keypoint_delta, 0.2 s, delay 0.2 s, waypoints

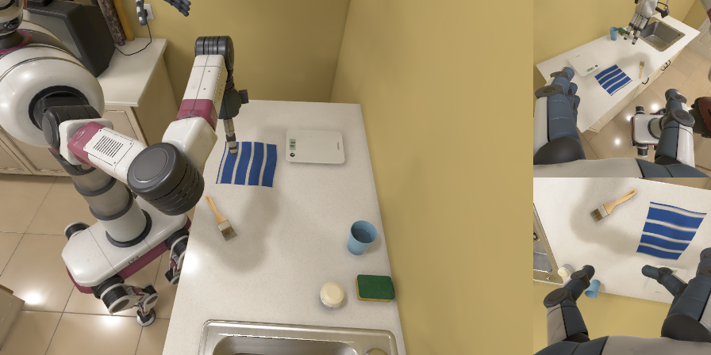R -92 620 616, 8 99 -9, -15 10 98, 68, tips 0 -51 145, 23 102 129, 0 35 137, -23 102 129. L -312 478 1005, 56 50 -66, -75 -3 -66, 126, tips 0 76 145, 23 -74 147, 0 -74 147, -23 -74 147. Camera 1834, 0 79 61, 100 0 0

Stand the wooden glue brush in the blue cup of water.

R489562504487499513533496467t500515487i500500500m500489494r500500500 L500501500500498499500498499
